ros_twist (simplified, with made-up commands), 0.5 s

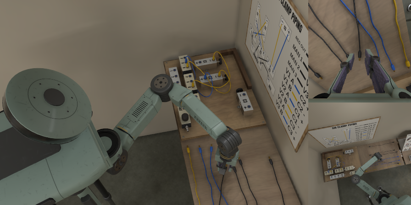R 645 -197 57, 4 4 -100, -66 75 1, 30. Base. Camera 244 -646 1326, 19 58 -80, 88 -45 -12

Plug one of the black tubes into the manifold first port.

twist: {linear: {x: -0.004, y: -0.004, z: -0.071}, angular: {x: -0.02, y: 0.01, z: -0.01}}
gripper: {position: 0.019}
cmd_vel: {linear: {x: 0.000, y: 0.000}, angular: {z: 0.000}}
